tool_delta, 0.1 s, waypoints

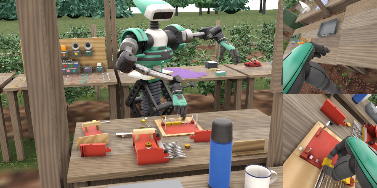R 223 616 1613, 1 100 -1, 16 -1 -99, 8, tips 15 31 124, 15 62 125, 7 45 63, -10 43 56, -22 42 51. L 552 352 1915, 0 100 0, -71 0 71, 96, tips 15 12 123, 21 -106 124, 4 -106 125, -13 -107 122, -28 -104 102. Base. Camera 1505, -1 28 96, 100 3 0

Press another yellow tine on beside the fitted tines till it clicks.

R500500504500500501492t501507498i501493498m500500499r500500500l500500500 L501501500 B500500500
